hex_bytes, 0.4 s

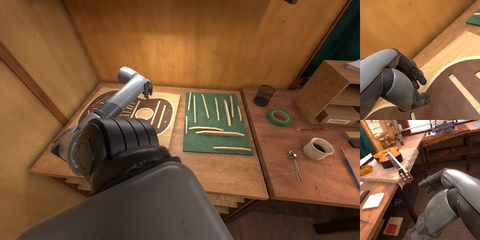R 522 233 -287, 14 65 75, 98 3 -21, 96, tips 17 -13 122, 29 106 123, 6 107 125, -18 107 121. L -186 542 681, 2 100 6, -22 6 -97, 16, tips 17 -30 124, 25 -62 124, 6 -63 125, -13 -40 66. Base. Head 62 48. Camera 1477, 0 75 67, 100 0 0

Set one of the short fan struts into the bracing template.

800800800800800800000800800800800800800800800800800800800D957608167F47EE770D6A800800800800800800800800800800800800800800800800800
